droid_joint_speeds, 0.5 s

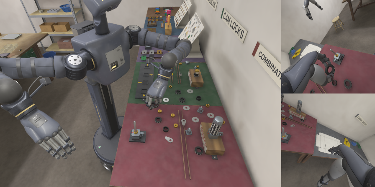R joints 64 124 -51 118 114 -60 -6, 331 -500 273, 0 0 -100, 100 9 0, 96, tips 15 -12 123, 21 106 124, 4 106 125, -13 107 122, -28 104 102. L joints 82 19 -75 102 91 -67 -10, 435 -83 172, 0 0 -100, 1 100 0, 32, tips 16 -25 124, 24 -71 125, 6 -71 124, -10 -43 56, -22 -41 51. Torso joints 685. Camera 759 -568 753, -48 58 -66, 79 60 -5

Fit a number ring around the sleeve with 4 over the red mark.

[0.00, 0.00, 0.01, 0.00, 0.00, 0.00, 0.01, 0.00, 0.000, 0.000, 0.000, 0.000, 0.000, 0.000, 0.000, 0.000, 0.000, 0.000, 0.000, 0.000, 0.000, 0.000, 0.000, 0.04, -0.64, 0.04, -0.59, 0.22, -0.16, -0.55, 0.83, 0.000, 0.000, 0.000, 0.000, 0.002, 0.000, 0.000, 0.002, 0.001, 0.000, 0.000, 0.000, 0.000, 0.000, 0.000, 0.000]
